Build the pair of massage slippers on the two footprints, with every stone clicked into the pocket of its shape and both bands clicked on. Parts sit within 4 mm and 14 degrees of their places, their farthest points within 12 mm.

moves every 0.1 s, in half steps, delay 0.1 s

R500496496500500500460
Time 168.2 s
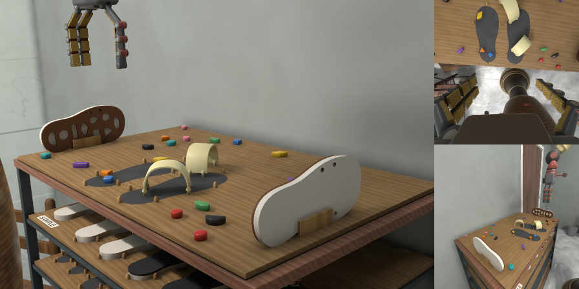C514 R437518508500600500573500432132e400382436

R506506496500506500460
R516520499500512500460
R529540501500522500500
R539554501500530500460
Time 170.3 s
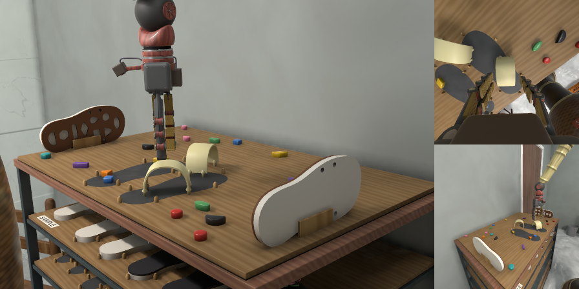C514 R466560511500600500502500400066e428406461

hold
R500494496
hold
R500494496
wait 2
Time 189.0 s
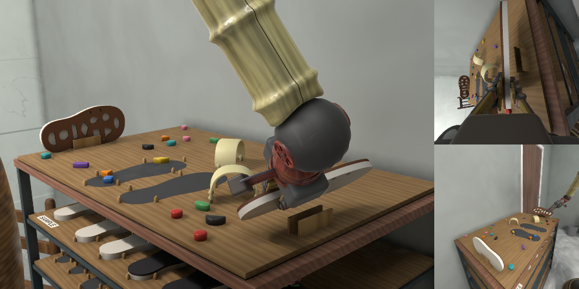C514 R521566446496552585535581453015e460444394

R494514499532504520500
R496512498532504522500
R496514498532504522500
R498512499532504520500
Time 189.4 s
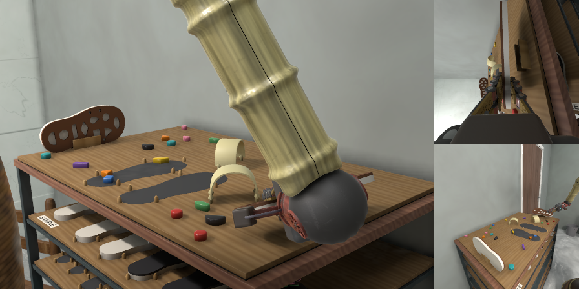C514 R521569446491531595520594472015e468459389

R496512498532504520500
R496510498530504521500
R496508498525504517500
R496508500519504511500
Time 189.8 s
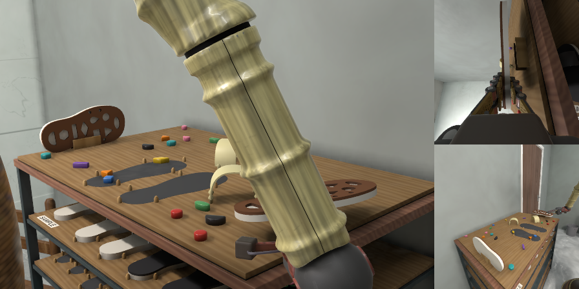C514 R521572445491508599505600492015e473475386

R496508500512502508500
R496512500
R498516499502500501500
R497516501
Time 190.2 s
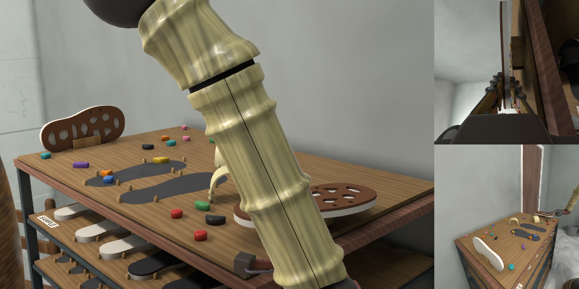C514 R521575445492501600500600499015e475484385

hold
R497500501
hold
hold
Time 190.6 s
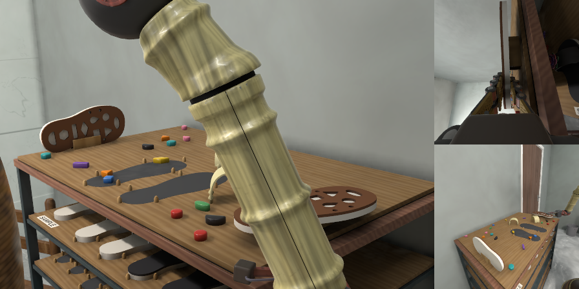C514 R521577445492500600500600500015e475486385

R498498499498500499510
hold
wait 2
R497496501
hold
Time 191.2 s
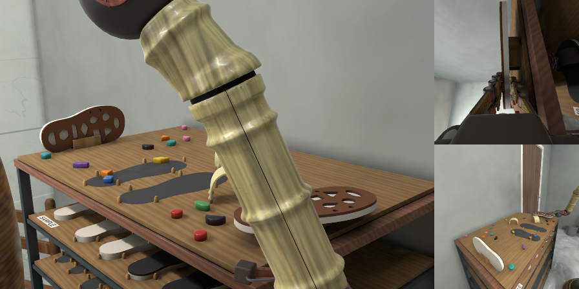C514 R521577445492500600500600500025e475486385

hold
hold
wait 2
R498494499
hold
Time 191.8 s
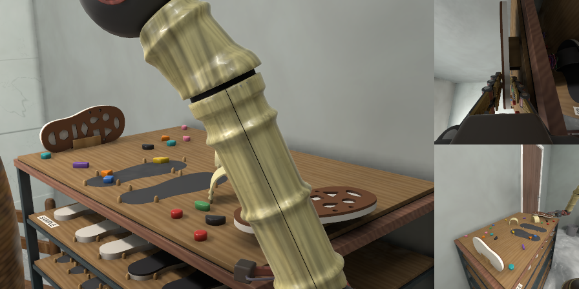C514 R521577445492500600500600500025e475486385

hold
hold
R501496474
R508496446
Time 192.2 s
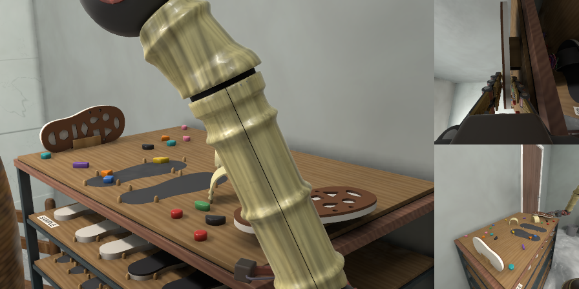C514 R521577445492500600500600500025e475486385

R513490428494500499500
R512482435487498496500
R508472460475494492500
R500468487467492491500
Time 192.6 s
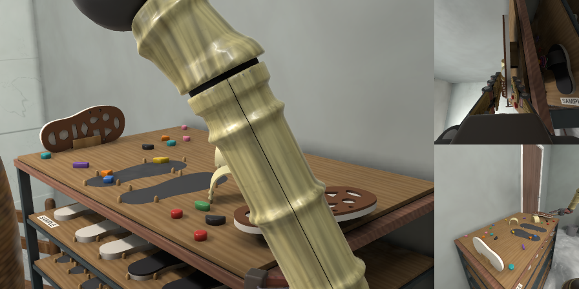C514 R524575431491507599502600493025e474484378

R496464503461492490500
R496464503461492490500
R497464501461492490500
R499466502461492490500
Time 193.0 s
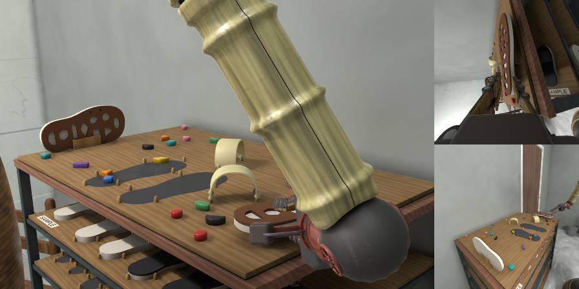C514 R524569431488533593510594468025e471465381

R500468509461492490500
R499470515461490490540
R498476523461490490540
R499482526461492488540
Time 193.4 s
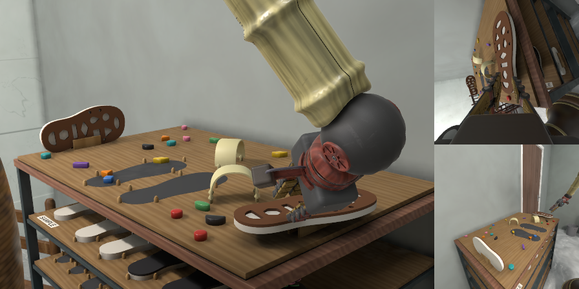C514 R524563433486559580519580444025e465447388

R499488530461492488540
R499490530461492490540
R500494531461492490540
R500498531461492490540
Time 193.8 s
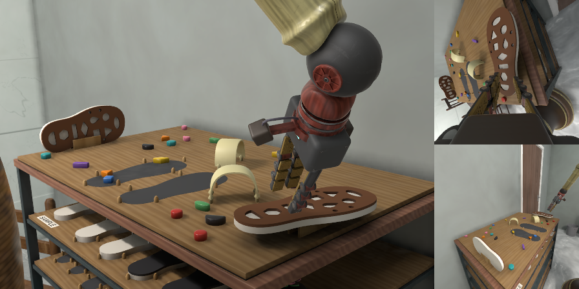C514 R524562439488580559528560425036e459434399

R499500530461492490540
R499500530461492490540
R496500531461492490540
R500498531461492488539
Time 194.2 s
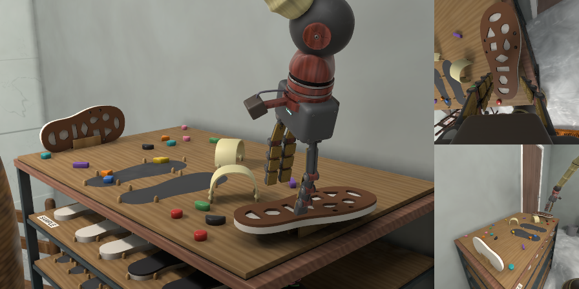C514 R524563446491594534537535414071e455427411

R499500530463494489500
R498500528465494490500
R499498524470494492500
R500498518477496493500
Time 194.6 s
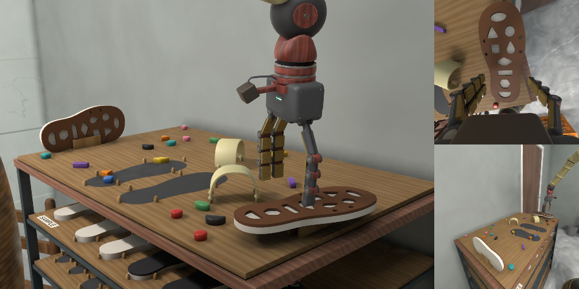C514 R525563452498600509543509410105e452424422

R498498508487498496500
R498496504495498497500
hold
hold
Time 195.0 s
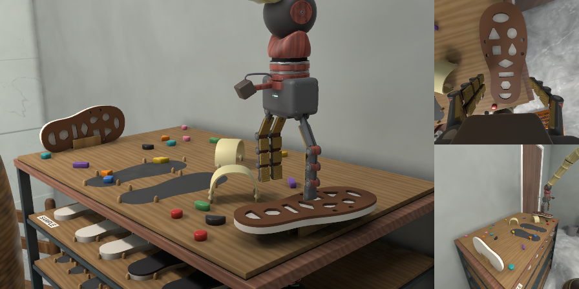C514 R525563454500600500545500411106e452424427

R496512503
R498528504
R498538504
R499536502498500499476
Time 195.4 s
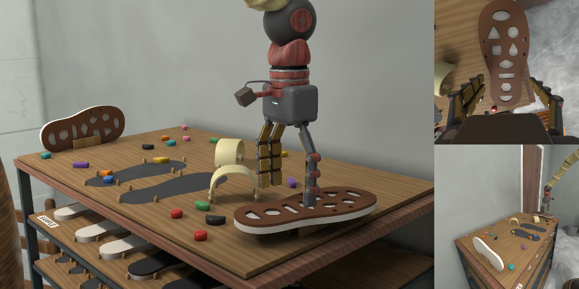C514 R525567454500600500545500411106e453426428

R496530500
R494522499
R496508500
hold
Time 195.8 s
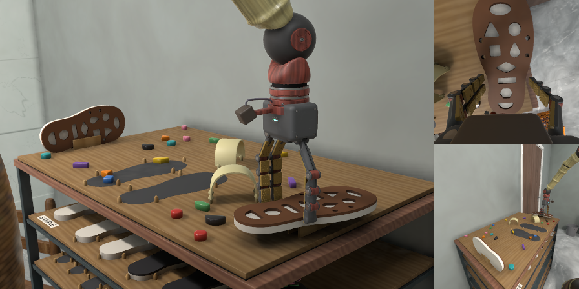C514 R525574454500600499545499410103e456430429

hold
R498496499500500500484
hold
R498494499
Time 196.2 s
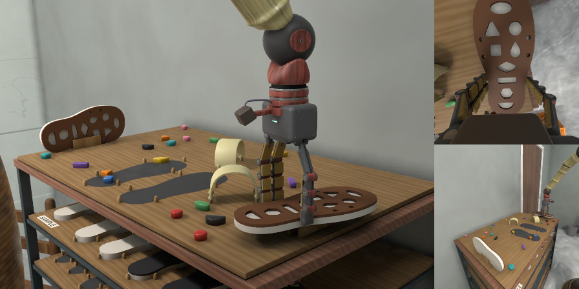C514 R525574454500600499545499411092e456430429

R497472501
R494446504
R473430523501496498500
R447436545500494500500
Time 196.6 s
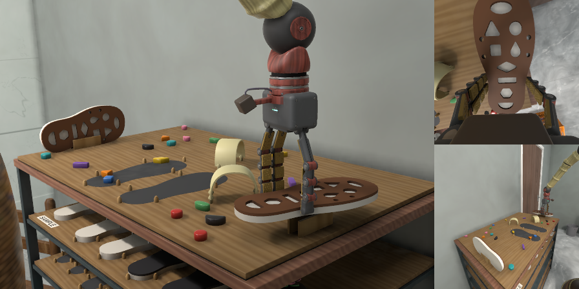C514 R525567455500600500545499411092e454427429

R429458568500492500500
R420482579499492502500
R416498581501492503500
R416498581502492501500
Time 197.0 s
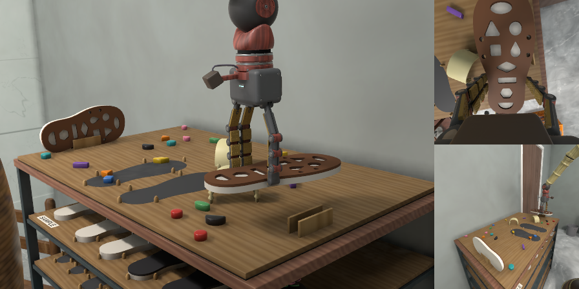C514 R510561469501600499550499413092e444419433

R417498580502492501500
R415496579502492501500
R415496579502492501500
R416496581502492501500
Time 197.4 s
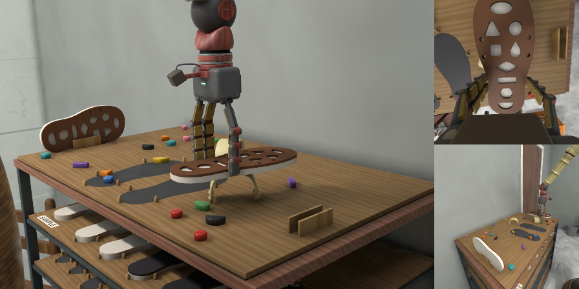C514 R493561485501600499554499416092e436417441

R416498581502492501500
R417498580502492501500
R417496580502492501500
R419500576502492501500
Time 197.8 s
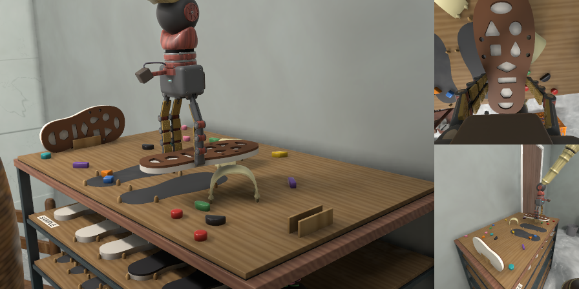C514 R476561502501600499559499419092e428416449

R432524563502492501500
R450550547502492501500
R475564524501494503500
R494558508502496501500
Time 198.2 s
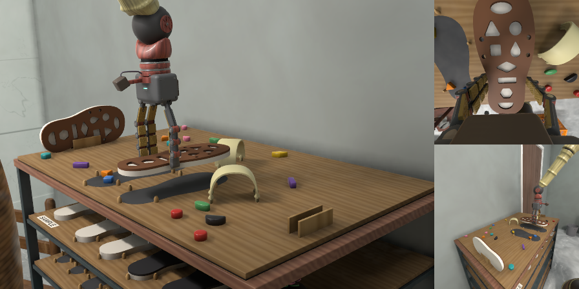C514 R464568515501600499564498423092e423419458

R502538496
R501516494503498499500
hold
hold
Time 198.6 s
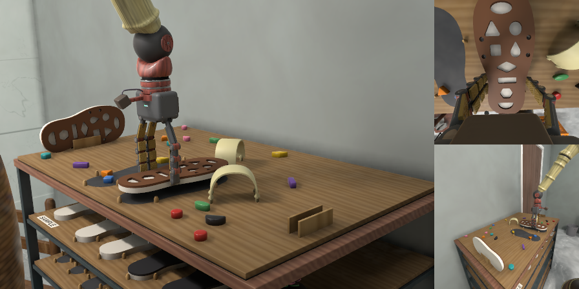C514 R464575515500600499565499424092e425425461

hold
hold
hold
hold
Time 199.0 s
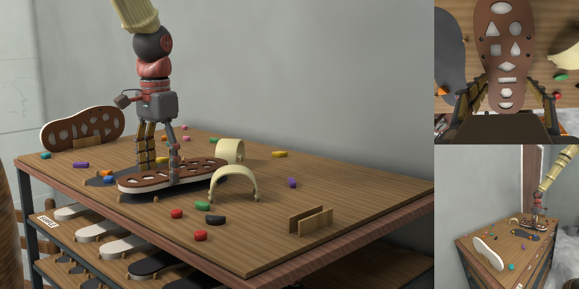C514 R463575515500600499565499424092e425425461

R502496496
R503496495
hold
hold
hold
